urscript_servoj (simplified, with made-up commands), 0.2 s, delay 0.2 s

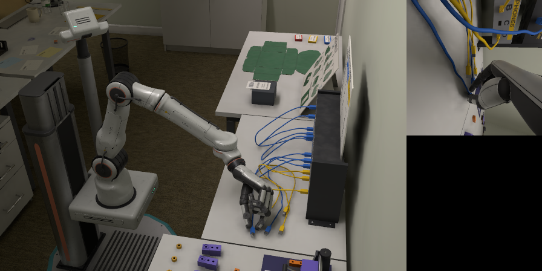R joints 3 11 111 -92 43 30, 669 -207 23, 0 -77 -64, 100 -2 2, 0, tips 22 54 177, 28 84 179, 3 62 105, -14 57 94, -30 56 84. Torso joints 237. Base. Camera 818 -1356 1144, -22 81 -55, 97 24 -3
servoj([0.0454, 0.1897, 1.9295, -1.5989, 0.7542, 0.5237])
rq_move(255)
set_thumb([0.022, 0.054, 0.177])
set_index([0.028, 0.084, 0.179])
set_middle([0.003, 0.062, 0.105])
set_ring([-0.014, 0.057, 0.094])
set_little([-0.030, 0.056, 0.084])
set_torso([0.237])
set_base([0.000, 0.000, 0.0000])

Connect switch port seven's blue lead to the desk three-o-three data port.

servoj([0.0470, 0.1945, 1.9316, -1.5796, 0.7509, 0.5097])
set_thumb([0.023, 0.072, 0.171])
set_index([0.028, 0.064, 0.172])
set_middle([0.007, 0.061, 0.100])
set_ring([-0.014, 0.057, 0.090])
set_little([-0.029, 0.056, 0.080])
